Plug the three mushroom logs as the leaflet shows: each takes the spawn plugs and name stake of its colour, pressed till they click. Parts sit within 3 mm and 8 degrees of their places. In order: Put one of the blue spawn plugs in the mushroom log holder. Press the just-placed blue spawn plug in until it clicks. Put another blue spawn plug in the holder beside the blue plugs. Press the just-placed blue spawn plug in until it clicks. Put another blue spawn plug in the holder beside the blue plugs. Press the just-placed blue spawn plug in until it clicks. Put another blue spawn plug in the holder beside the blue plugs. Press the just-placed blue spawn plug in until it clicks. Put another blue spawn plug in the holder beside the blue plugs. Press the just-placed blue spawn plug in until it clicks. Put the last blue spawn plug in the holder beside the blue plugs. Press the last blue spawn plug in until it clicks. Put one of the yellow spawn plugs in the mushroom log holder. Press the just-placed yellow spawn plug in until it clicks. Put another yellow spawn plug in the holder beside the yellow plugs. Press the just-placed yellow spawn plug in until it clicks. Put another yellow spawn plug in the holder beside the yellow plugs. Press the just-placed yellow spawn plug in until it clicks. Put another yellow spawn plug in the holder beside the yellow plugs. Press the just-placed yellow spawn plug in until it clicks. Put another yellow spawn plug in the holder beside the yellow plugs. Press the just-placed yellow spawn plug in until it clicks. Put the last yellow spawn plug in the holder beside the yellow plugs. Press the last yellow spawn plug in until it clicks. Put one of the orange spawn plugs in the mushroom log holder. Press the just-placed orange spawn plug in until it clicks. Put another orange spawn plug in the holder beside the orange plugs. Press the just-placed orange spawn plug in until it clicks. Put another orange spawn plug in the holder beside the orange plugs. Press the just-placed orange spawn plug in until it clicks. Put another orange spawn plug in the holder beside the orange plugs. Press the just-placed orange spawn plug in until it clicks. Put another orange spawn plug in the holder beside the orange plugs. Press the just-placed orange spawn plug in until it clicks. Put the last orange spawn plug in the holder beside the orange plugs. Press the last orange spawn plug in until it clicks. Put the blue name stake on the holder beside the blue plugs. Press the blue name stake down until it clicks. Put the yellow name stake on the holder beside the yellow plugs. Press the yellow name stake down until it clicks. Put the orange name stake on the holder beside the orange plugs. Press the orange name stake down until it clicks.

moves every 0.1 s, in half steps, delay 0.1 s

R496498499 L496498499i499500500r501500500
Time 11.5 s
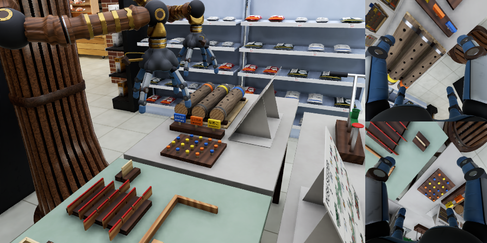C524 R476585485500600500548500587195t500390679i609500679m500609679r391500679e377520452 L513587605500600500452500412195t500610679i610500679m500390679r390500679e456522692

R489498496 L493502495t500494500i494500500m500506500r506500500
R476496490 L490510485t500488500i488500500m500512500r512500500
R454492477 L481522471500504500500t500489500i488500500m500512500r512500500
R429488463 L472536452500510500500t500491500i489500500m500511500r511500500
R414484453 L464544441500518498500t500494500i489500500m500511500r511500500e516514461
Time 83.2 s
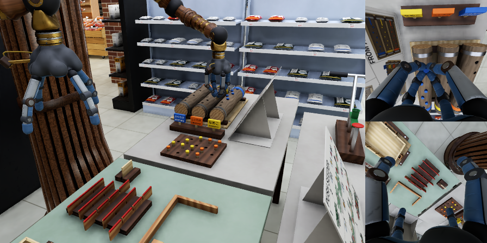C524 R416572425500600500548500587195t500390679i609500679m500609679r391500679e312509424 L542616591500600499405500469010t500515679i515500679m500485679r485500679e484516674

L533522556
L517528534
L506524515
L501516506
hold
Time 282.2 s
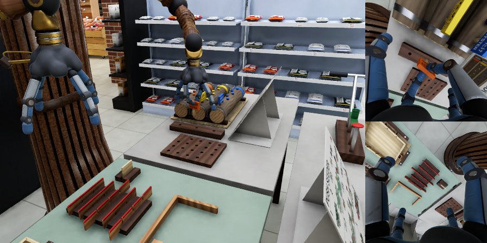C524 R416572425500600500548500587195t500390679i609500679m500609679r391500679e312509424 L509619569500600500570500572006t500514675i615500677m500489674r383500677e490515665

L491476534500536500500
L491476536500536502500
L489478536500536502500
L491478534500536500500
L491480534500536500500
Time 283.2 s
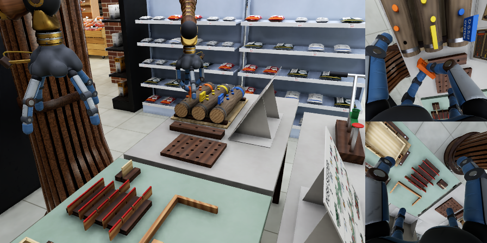C524 R416572425500600500548500587195t500390679i609500679m500609679r391500679e312509424 L504608588501600500600499506006t500514675i615500677m500489674r383500677e496489680

L490486538500536502500
L490486538500536502500
L490488538500536500500
L490492540500534500500
L487498547500534500500
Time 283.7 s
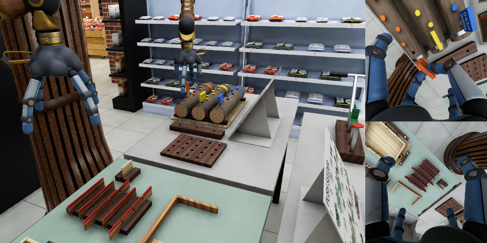C524 R416572425500600500548500587195t500390679i609500679m500609679r391500679e312509424 L502605597500600500597500475006t500514675i615500677m500489674r383500677e497479684

L485504549500532500500
L487518549500520502500e474504530
L488530540e459536537
L492528524500500500500e473534520
L498518511e490520504
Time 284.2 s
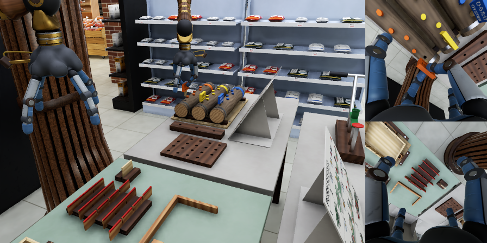C524 R416572425500600500548500588195t500390679i609500679m500609679r391500679e312509424 L499610609499600500590500457006t500514675i615500677m500489674r383500677e491476692

L498510502
hold
hold
hold
L496508503499502494500
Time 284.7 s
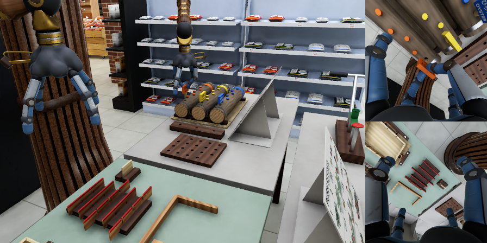C524 R417572425500600500548500588195t500390679i609500679m500609679r391500679e312509424 L499612609500600500590500457006t500514675i615500677m500489674r383500677e490479692

L496516503500502488500
L496520501
L496518501
L498516500
L498520502
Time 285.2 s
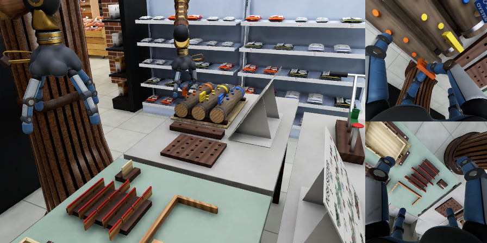C524 R416572425500600500548500587195t500390679i609500679m500609679r391500679e312509424 L498615610505600500590496456006t500514675i615500677m500489674r383500677e488483693

L500524502
L498518502
hold
hold
L498502500
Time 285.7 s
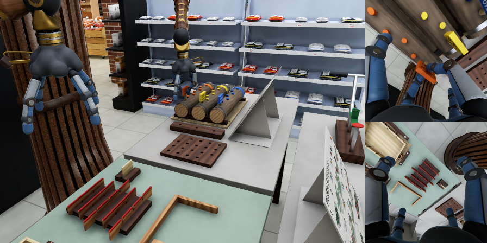C524 R417572425500600500548500588195t500390679i609500679m500609679r391500679e312509424 L499619610505600500590496456006t500514675i615500677m500489674r383500677e488485692

hold
hold
L498498502
L498494502
L496494501
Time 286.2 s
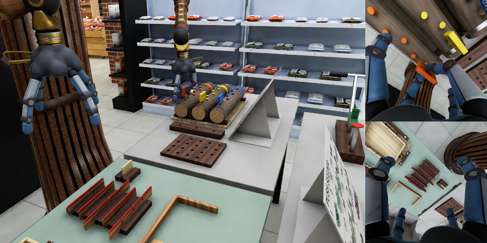C524 R416572425500600500548500587195t500390679i609500679m500609679r391500679e312509424 L498619610505600500590496456004t500514675i615500677m500489674r383500677e488485692

L494494501
hold
L498498500
hold
hold
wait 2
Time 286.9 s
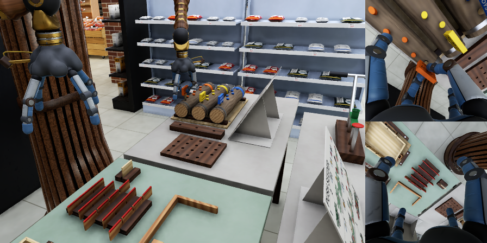C524 R416572425500600500548500587195t500390679i609500679m500609679r391500679e312509424 L498618609505600500590496456006t500514675i615500677m500489674r383500677e488485692

L496500501
L496502501
L498506500
L498508500
L498510502
L498514502
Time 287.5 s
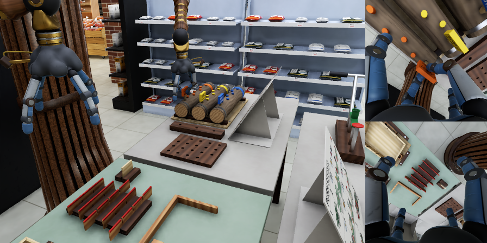C524 R416572425500600500548500587195t500390679i609500679m500609679r391500679e312509424 L498620609505600500590496456006t500514675i615500677m500489674r383500677e488486692

L498516500
L498514500
hold
hold
hold
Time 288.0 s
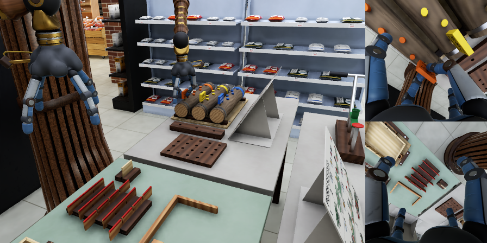C524 R416572425500600500548500587195t500390679i609500679m500609679r391500679e312509424 L498623609505600500590496456006t500514675i615500677m500489674r383500677e488488691

L498500500t500493496m500510494
Lt500500499m500501500
Lt500501500m500499500
Lt500501500m500498500
Lt500501500m500498500
Lt500503500i502500499m500496500r498500499
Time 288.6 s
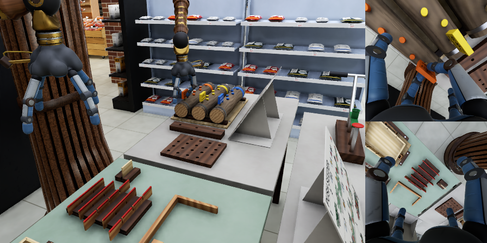C524 R416572425500600500548500588195t500390679i609500679m500609679r391500679e312509424 L498623609505600500590496456010t500517676i615500677m500487675r383500677e488488691

hold
Li505500498m500496500r495500497
Lt500502501i513500493m500495502r486500492
Lt500504502i516500491m500494503r483500490
L498498502t500504502i517500490m500495503r484500489
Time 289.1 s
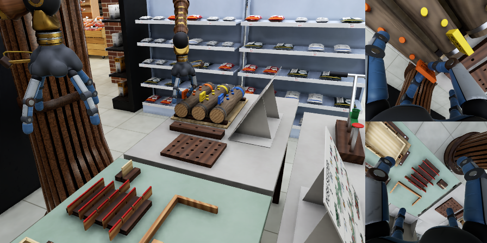C524 R416572425500600500548500587195t500390679i609500679m500609679r391500679e312509424 L498623609505600500590496456021t500521677i627500671m500480676r371500670e488488691

L498494502t500503502i513500492m500496502r485500489
L498488500t500502501i511500492r489500491e495498507
L500480500498500502500i509500493m500498501e490500512
L500474500499500504500r497500497e486502514
L500470500501500504500i504500497r498500498e488498514
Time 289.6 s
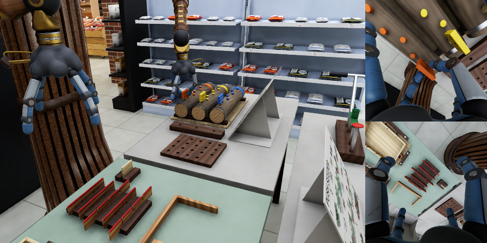C524 R416572425500600500548500587195t500390679i609500679m500609679r391500679e312509424 L498620609504600500590496457028t500524679i643500660m500476678r356500659e486488692

L500468500501500504500t500495500m500504500e499488506
L500468500501498504500e508480501
L500474500501498504500m500505500e508484499
Lt500495500m500505500e506492497
Lm500505500
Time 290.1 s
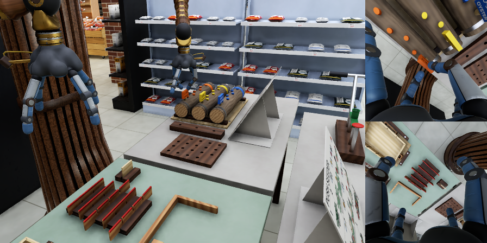C524 R417572425500600500548500588195t500390679i609500679m500609679r391500679e312509424 L498612609500600500590500457018t500519679i646500658m500481679r354500657e486484695

Lt500495500m500505500
L498502500t500495500m500505500
L498504500t500495500m500505500
L498506500t500495500m500506500
L498506502t500495500m500506500
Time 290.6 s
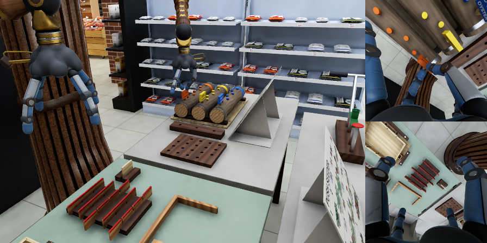C524 R416572425500600500548500587195t500390679i609500679m500609679r391500679e312509424 L498614609500600500590500457003t500511679i646500658m500488679r354500657e486485694

L498508502t500495500m500506499
L498510500t500497498m500505497r501500501
L498514500t500492495i497500502m500514492r504500504
L498518500t500486491i493500506m500522486r507500506
L498520502t500483490i490500508m500526483r508500506
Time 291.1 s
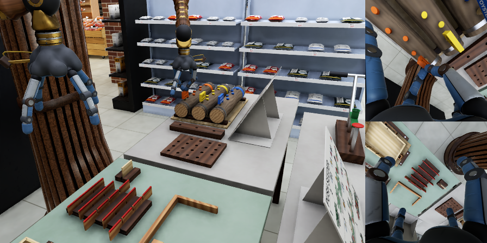C524 R416572425500600500548500587195t500390679i609500679m500609679r391500679e312509424 L498615609500600500590500457000t500507678i643500660m501491679r356500659e486486694

Li492500506r508500506
Li494500504r508500506
Li498500502r508500505
Lr508500505
L498510502i502500499r508500505
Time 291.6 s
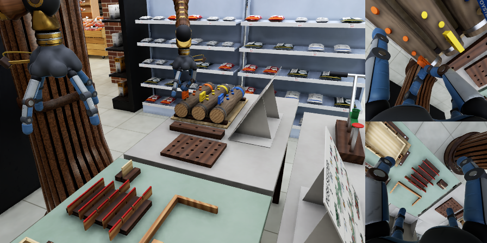C524 R416572425500600500548500588195t500390679i609500679m500609679r391500679e313509424 L498615609501600500590500457000t500505677i628500671m501491679r369500669e486486694

L498498502i499500500r508500505
L497482507t500490493i500500499m499520487r504500502
L494464515t500507498i505500496m499500495r492500495
L488454538t500526501i518500487m499476500r482500488
L478456568t500528501i517500487m499468501r481500487e462446553
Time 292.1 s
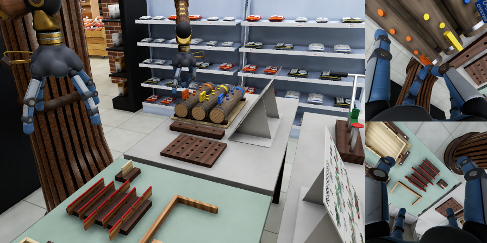C524 R417572425500600500548500587195t500390679i609500679m500609679r391500679e312509424 L498609613500600500590500457004t500514677i629500671m500490675r368500668e484479698

L472462590t500526502i513500490r487500490e447442561
L471466598i506500495r493500494e443432562
L471472600i505500496e440432556
L473474599i505500496e437434550
L471476600i505500496
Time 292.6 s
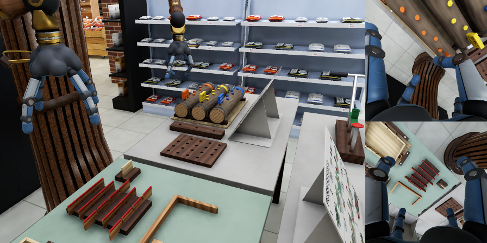C524 R416572425500600500548500587195t500390679i609500679m500609679r391500679e312509424 L490600639501600500590499457059t500540679i641500662m500461679r354500658e467462714

L471476600i505500495
L471478598
L472480592i504500496
L476482581e454444517
L480484568i505500496e452464516
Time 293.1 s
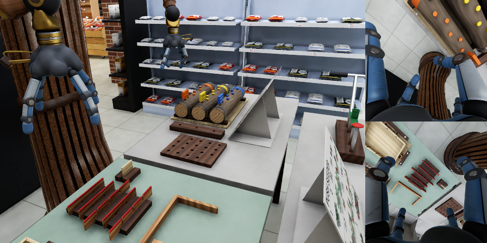C524 R416572425500600500548500587195t500390679i609500679m500609679r391500679e313509424 L483595662501600500590500457059t500540679i642500661m500461679r354500657e454446721

L485488549i505500496e461478512
L491492530e479488505
L495496517i501500499e488492504
Li501500499e498498500
hold
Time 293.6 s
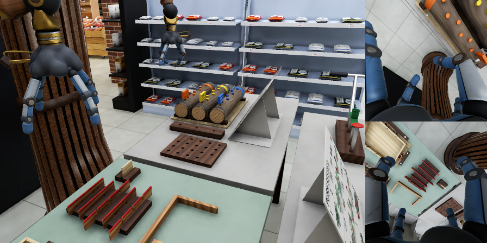C524 R417572425500600500548500587195t500390679i609500679m500609679r391500679e313509424 L480592672500600500590500457059t500540679i645500659m500461679r354500657e444440724

hold
hold
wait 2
L496498499
hold
hold
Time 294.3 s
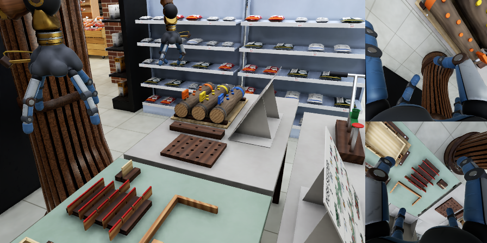C524 R417572425500600500548500587195t500390679i609500679m500609679r391500679e313509424 L480592671500600500590500457059t500540679i645500659m500461679r354500657e444440724

L498500500
hold
hold
hold
hold
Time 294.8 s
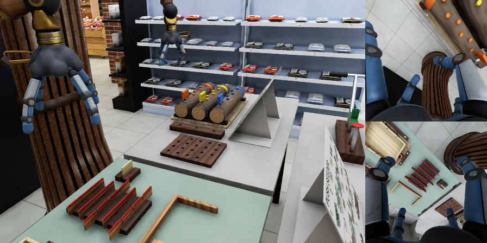C524 R417572425500600500548500587195t500390679i609500679m500609679r391500679e313509424 L480592671500600500590500457059t500540679i645500659m500461679r354500657e444440724

hold
hold
hold
hold
hold
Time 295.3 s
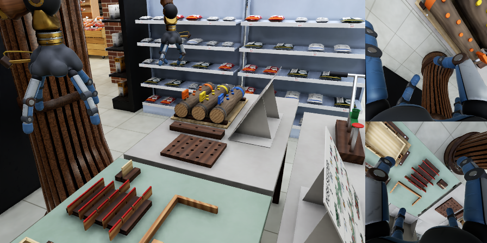C524 R417572425500600500548500587195t500390679i609500679m500609679r391500679e313509424 L480592671500600500590500457059t500540679i645500659m500461679r354500657e444440724

done
